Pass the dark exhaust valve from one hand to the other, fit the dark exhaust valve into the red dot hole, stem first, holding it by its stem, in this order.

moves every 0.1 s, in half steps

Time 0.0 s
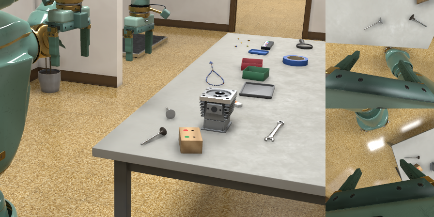C519 R444589582500600499548500588110e400546527 L486609673500600500452500412110e430544719

L498498500500500500497
R498500500500528500500 L500500496498500500500
R498498500500572500500 L502502490494500498493
R498498500500600500500 L506504480490498496500
R500500500500608500496 L509506472486498494493
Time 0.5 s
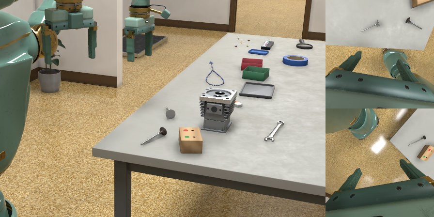C519 R444589582500600499582500557110e400546527 L487609671501600496453497412100e431546720

R508510506502584500500 L511506468486498494500
R520524512504544500491 L511506468484498494494
R534542521508526498500 L511508470484498494500
R549558529512528496492 L509508468484498494493
R557568533514532496500 L509506468484498492500
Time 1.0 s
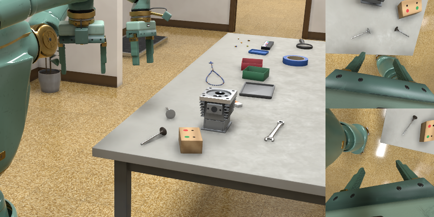C519 R454600587502600506600497506089e406553528 L491612661508598480454486412080e434551723

R559570535516532496491 L511506468484498492493
R559570535514532494500 L511504468484498494500
R561572535514534494492 L511506468484498494494
R561570535516534496500 L511506468484498494500
R561570535516534494491 L509506468482498494493
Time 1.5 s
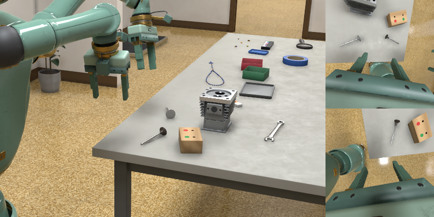C519 R470619597509598519597497474063e417570533 L494614652515593466455476414060e437556725

R561570533514534494500 L509506468482498494500
R561568533514532494491 L509504468484498494493
R563570535514532494500 L511504468484498492500
R563568533514534494496 L511504468484498492497
R553560529514530494500 L509504472486498494500
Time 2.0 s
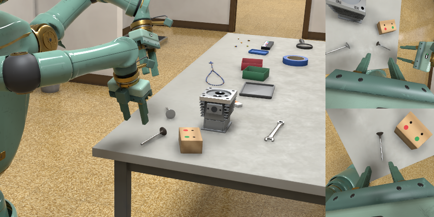C519 R486637606518595526585499447050e424586542 L497615644521587455455467417050e441563727

R540544521510522494500 L504502480490500496500
R524526513506514496500 L502500488494500498500
R510510506
hold
R500498498
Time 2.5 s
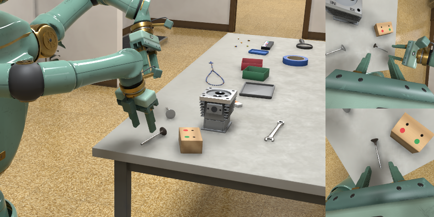C519 R492644609523593529579500438050e425592546 L498616642523584450454464419050e442565727

hold
hold
hold
R498496500
hold
hold
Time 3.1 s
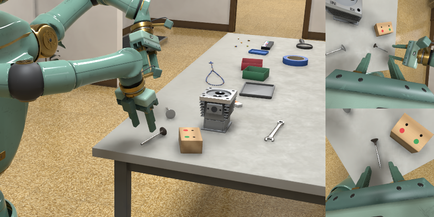C519 R492643609523593529579500438050e425592545 L498616642523584450454464419050e442565727

R500502502500500500486
R502518508
R504534514500502500500
R506544518
R506544518500502500494
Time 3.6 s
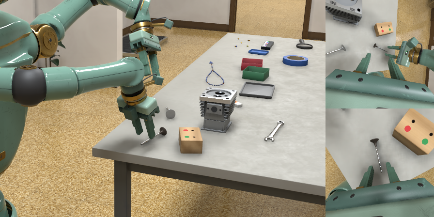C519 R493651612523593529578500437030e426596548 L498616642523584451454464418050e442565727

R506534512
R504522508500500498500
R502510504
hold
hold
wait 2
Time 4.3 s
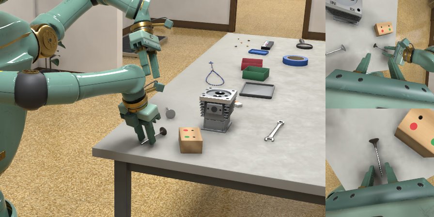C519 R494655613523593529578500437030e426599551 L498616642523584451454464419050e442565727

R498500500500500500476
hold
hold
hold
R500488502 L500500496498500498500
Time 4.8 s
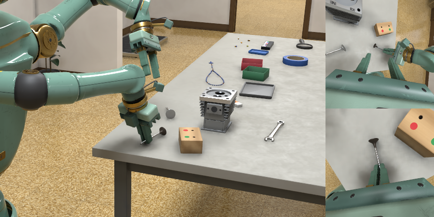C519 R494655613523593529578500437005e426599551 L498616642523584450454464419050e442565727

R500466502 L500500492496500498500
R502444502506502496500 L502500488492498498500
R504434502516504490500e497490466 L504500482490498496500
R508444504524506487500 L504502478490500496500
R510468506528510483500 L505502476490500496500
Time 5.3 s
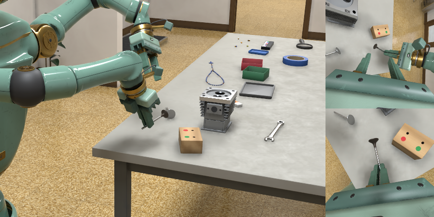C519 R495643614529589535576501435005e425596545 L499616638525580446454461420050e444568728

R510482506530510481500 L506500478488498496500
R510484506532510481500 L504502478488498496500
R510484506534510481500 L504502478488498494500
R508486504532510481500 L506502478488498494500
R508484504530510481500 L506502478488498496500
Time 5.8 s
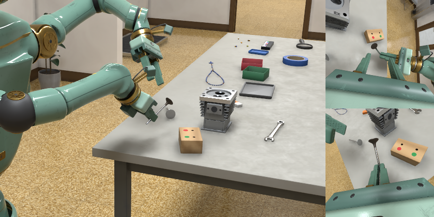C519 R498638615549566557570509429005e421608533 L501617632530572437453454425050e446571728

R510482504532510481500 L506500478488498496500
R508484504532510481500 L506500480490498496500
R508484504532510479500 L504502480490500496500
R508484502528508481500 L504500480490500496500
R506488502520506486500 L502500486492498496500
